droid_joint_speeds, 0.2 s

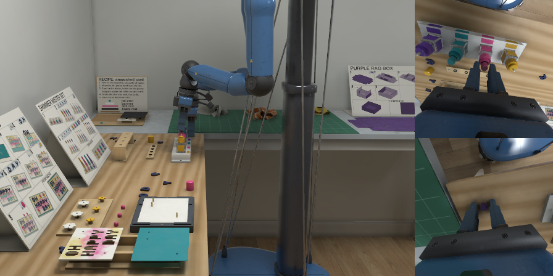R joints 18 -18 99 0 -81 -18, 303 -289 16, 0 0 -100, -1 100 0, 27. L joints -42 -10 110 -7 -92 42, 336 21 114, 18 0 -98, -1 100 0, 20. Torso joints 816. Base. Camera 250 1959 536, -1 -97 -23, -100 1 1

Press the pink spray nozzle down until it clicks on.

[0.00, 0.00, 0.00, 0.00, 0.00, 0.00, 0.71, 0.01, 0.02, 0.09, 0.02, -0.12, -0.05, 0.79, 0.000, 0.000, 0.000, 0.00]
